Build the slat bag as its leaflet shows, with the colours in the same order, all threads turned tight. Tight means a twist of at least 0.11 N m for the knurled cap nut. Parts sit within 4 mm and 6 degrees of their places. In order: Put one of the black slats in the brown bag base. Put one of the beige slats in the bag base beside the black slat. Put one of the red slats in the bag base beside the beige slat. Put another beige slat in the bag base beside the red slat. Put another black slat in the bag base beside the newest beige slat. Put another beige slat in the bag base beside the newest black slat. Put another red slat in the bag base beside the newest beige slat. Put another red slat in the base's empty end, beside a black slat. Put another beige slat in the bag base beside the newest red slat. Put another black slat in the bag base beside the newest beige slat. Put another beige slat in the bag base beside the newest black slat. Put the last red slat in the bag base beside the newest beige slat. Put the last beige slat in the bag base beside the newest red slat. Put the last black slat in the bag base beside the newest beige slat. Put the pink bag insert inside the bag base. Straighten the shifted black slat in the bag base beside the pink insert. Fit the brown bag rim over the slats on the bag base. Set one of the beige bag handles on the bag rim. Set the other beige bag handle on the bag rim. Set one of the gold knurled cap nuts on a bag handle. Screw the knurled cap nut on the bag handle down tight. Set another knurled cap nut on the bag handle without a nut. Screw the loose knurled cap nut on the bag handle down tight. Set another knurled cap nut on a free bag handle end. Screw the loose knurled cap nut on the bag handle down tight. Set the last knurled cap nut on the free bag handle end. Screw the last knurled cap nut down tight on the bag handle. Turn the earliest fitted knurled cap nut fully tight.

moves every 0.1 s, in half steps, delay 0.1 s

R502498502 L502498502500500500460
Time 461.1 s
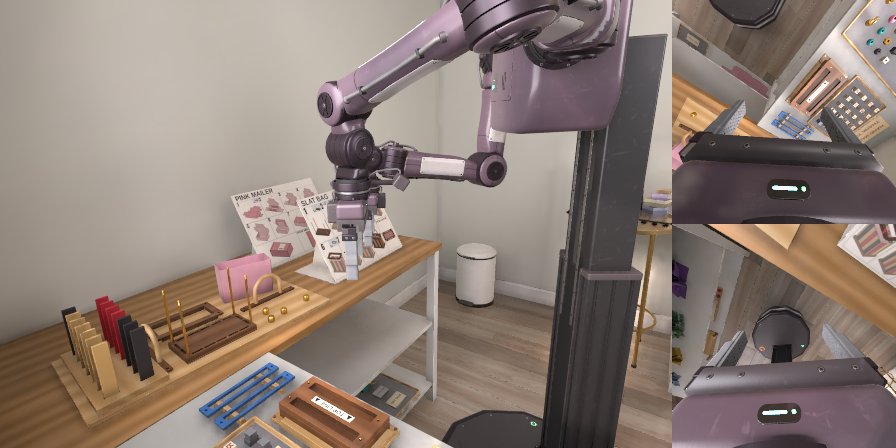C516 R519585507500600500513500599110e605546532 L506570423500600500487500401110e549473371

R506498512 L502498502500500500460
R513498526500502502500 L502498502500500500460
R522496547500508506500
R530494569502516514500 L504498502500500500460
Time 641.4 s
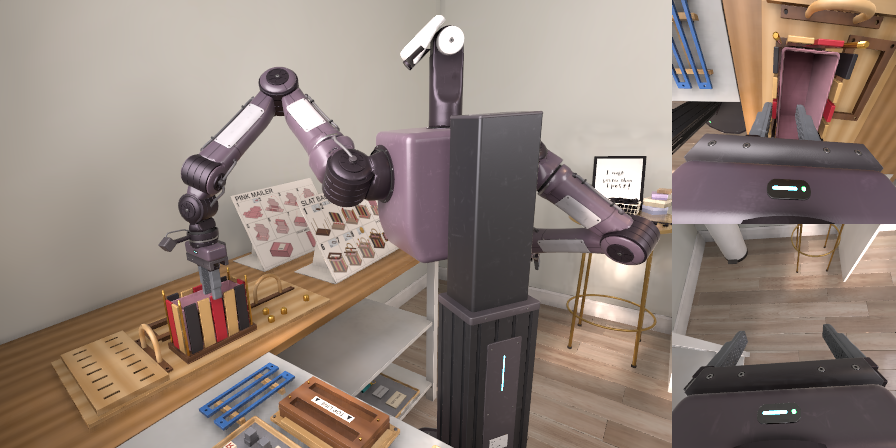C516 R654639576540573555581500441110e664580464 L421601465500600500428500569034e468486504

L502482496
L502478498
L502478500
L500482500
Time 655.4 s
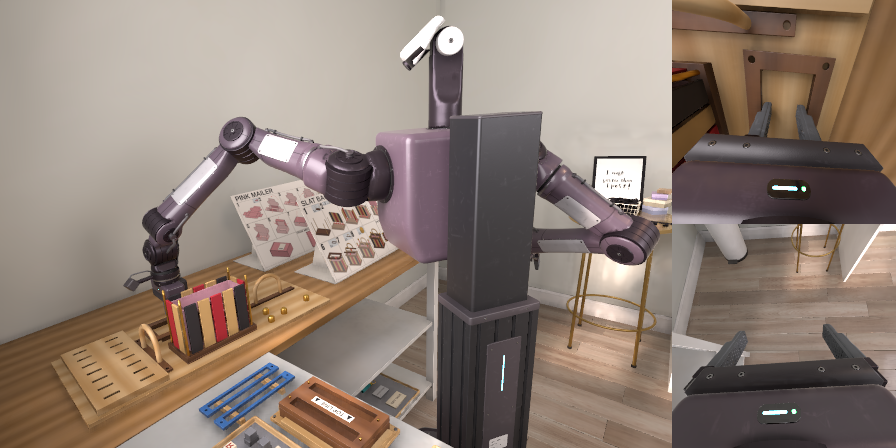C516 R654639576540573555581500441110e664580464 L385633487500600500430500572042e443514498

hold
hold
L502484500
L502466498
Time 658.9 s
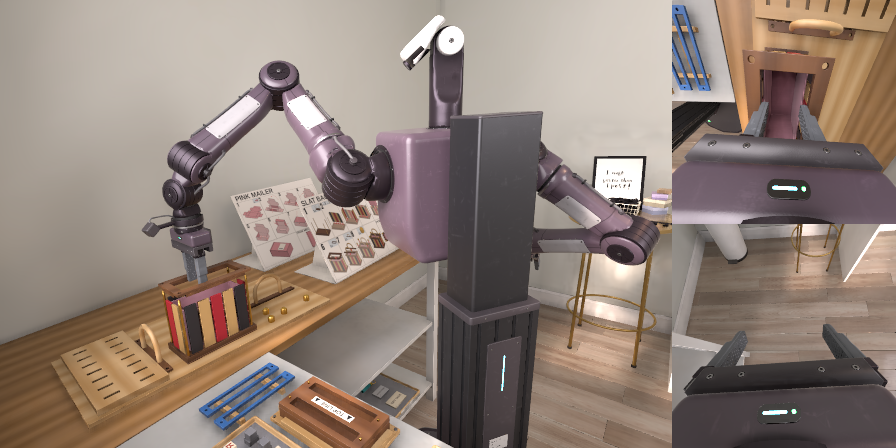C516 R654639576540573555581500441110e664580464 L413593466500600500428500569044e468483501

L500508496
L502510498
L502510498
L502510498
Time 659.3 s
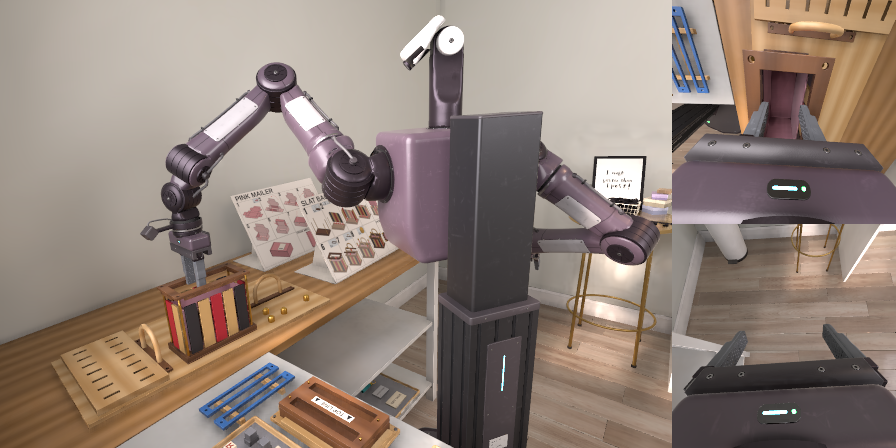C516 R654639576540573555581500441110e664580464 L413595466500600500428500569044e467484501

L502510500
L502510500
L502510498
L502508498
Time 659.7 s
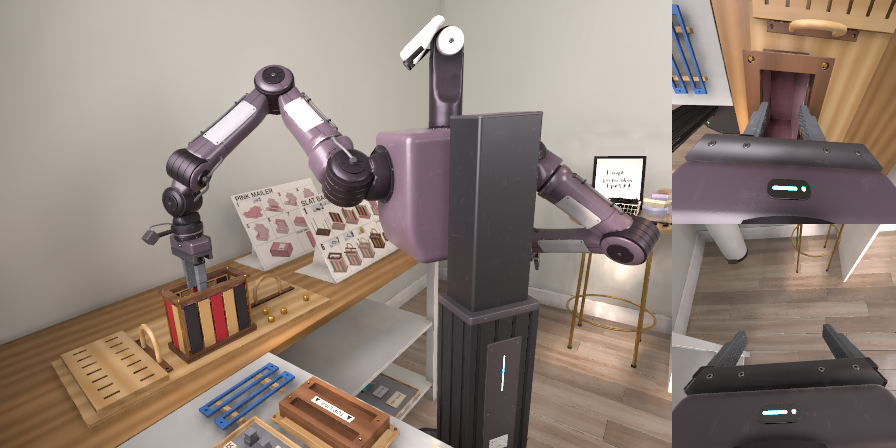C516 R654639576540573555581500441110e664580464 L413598466500600500428500569044e465485501

L502508498
L502510498
L500510498
L500510498
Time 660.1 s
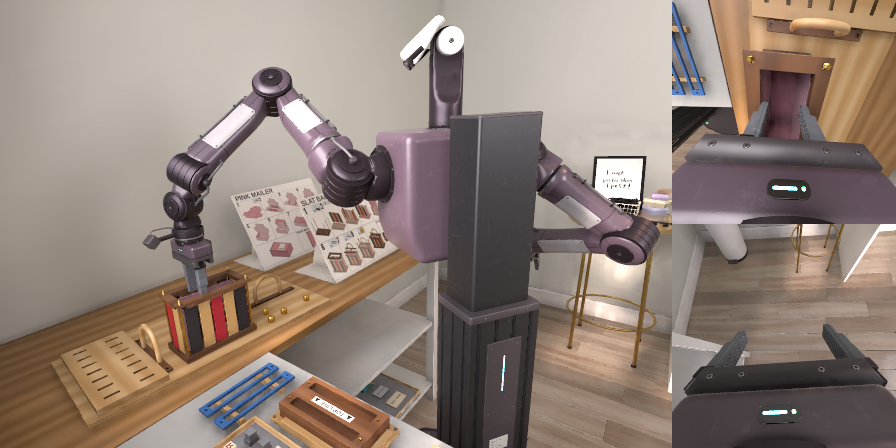C516 R654639576540573555581500441110e664580464 L413600466500600500428500569044e464487501

L502508498
L502498498
hold
hold
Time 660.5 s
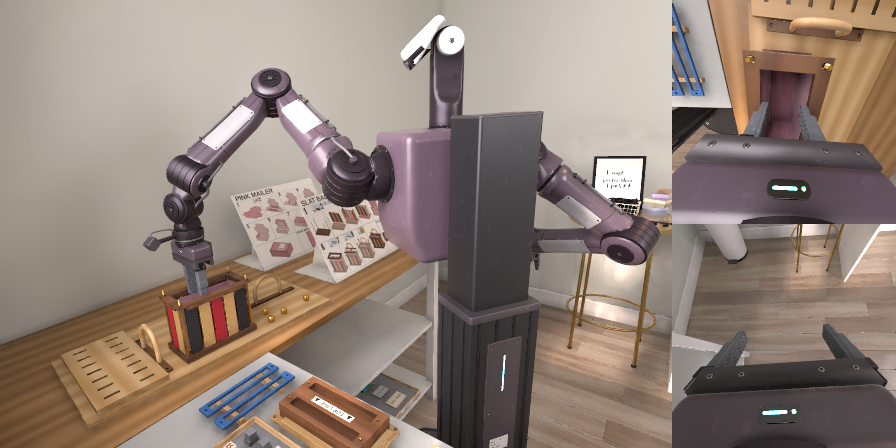C516 R654639576540573555581500441110e664580464 L413601466500600500428500569044e463487501

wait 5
L502498500
hold
hold
L500500498502500500490
hold
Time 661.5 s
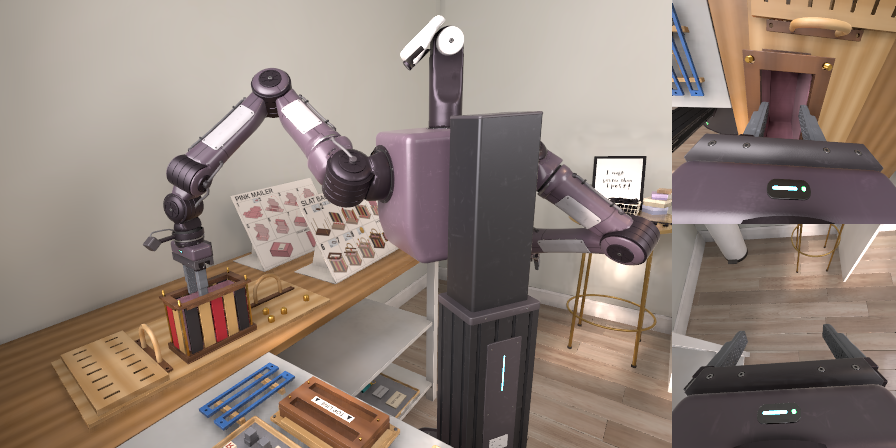C516 R654639576540573555581500441110e664580464 L413601466500600500428500569044e464487501

L502500498500500500500
L502500500
hold
hold
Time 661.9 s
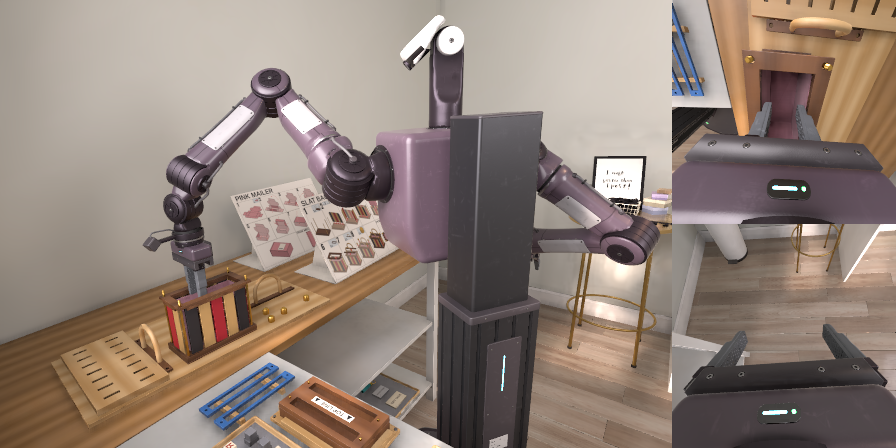C516 R654639576540573555581500441110e664580464 L413601466500600500428500569034e463487501

hold
L502488498
L502472498500500500490
L500460498500502500500
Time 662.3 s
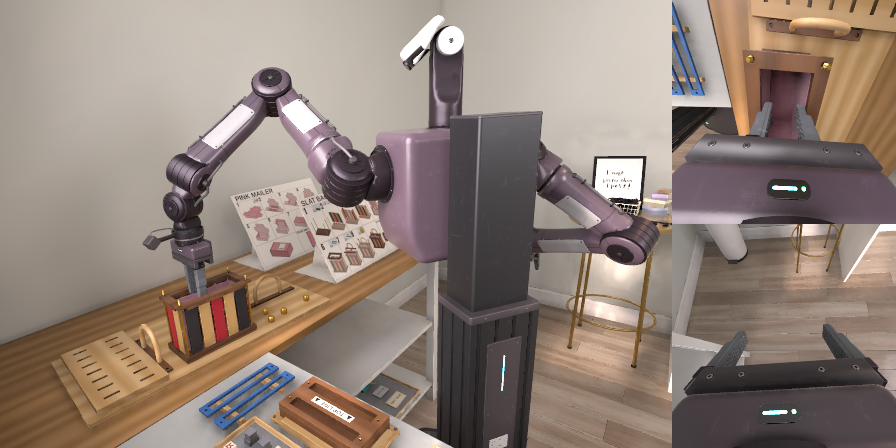C516 R654639576540573555581500441110e664580464 L413599466500600500428500569034e464487501

L496454498502504500500
L484462495502518498500
L472476489504536496500
L464488487504548494500
